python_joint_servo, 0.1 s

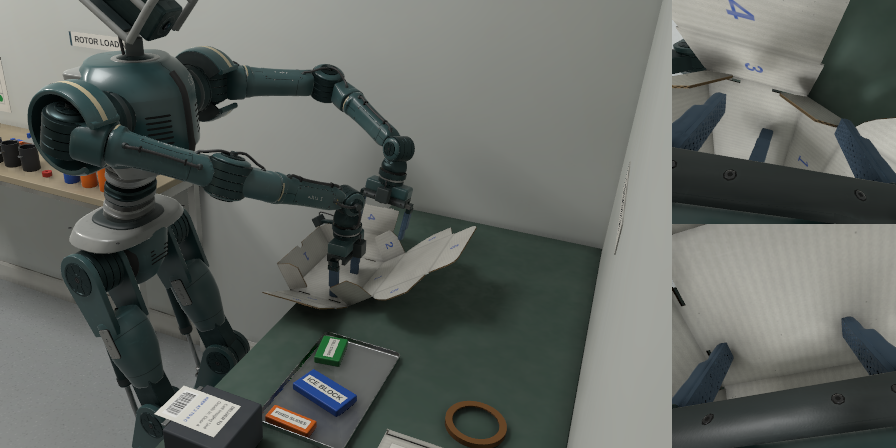R joints 72 -22 -110 33 92 -69 58, 475 133 815, -1 0 -100, 0 100 0, 110. L joints 86 48 -108 77 103 -72 -65, 498 295 892, -12 -14 -98, 99 -2 -12, 110. Torso joints 444. Base. Camera 984 -1062 1592, -37 82 -44, 91 42 3
right.servo_j([1.263, -0.390, -1.926, 0.583, 1.613, -1.212, 1.017])
right.gripper.move(0.110)
left.servo_j([1.507, 0.837, -1.879, 1.350, 1.805, -1.262, -1.135])
left.gripper.move(0.110)
torso.move(0.444)
base.move(0.000, 0.000, 0.000)

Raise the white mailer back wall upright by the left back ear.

right.servo_j([1.223, -0.414, -1.934, 0.515, 1.612, -1.198, 0.974])
left.servo_j([1.555, 0.867, -1.939, 1.462, 1.761, -1.270, -1.050])
torso.move(0.443)
